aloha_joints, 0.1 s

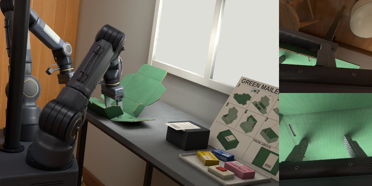R joints -42 53 8 77 -33 60 59, 452 153 17, 21 2 -98, -10 100 0, 80. L joints 9 -4 -20 121 0 48 -24, 333 335 28, 23 -23 -94, -10 96 -26, 0. Torso joints 350. Base. Camera -486 -1507 524, 52 82 -21, 85 -51 13
[0.161, -0.069, -0.341, 2.114, -0.005, 0.839, -0.413, 0.00, -0.738, 0.921, 0.147, 1.347, -0.574, 1.055, 1.033, 0.73, 0.350, 0.000, 0.000, 0.000]

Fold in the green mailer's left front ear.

[0.144, 0.028, -0.326, 2.021, 0.012, 0.861, -0.390, 0.00, -0.730, 0.932, 0.145, 1.360, -0.574, 1.034, 1.036, 0.73, 0.349, 0.000, 0.000, 0.000]
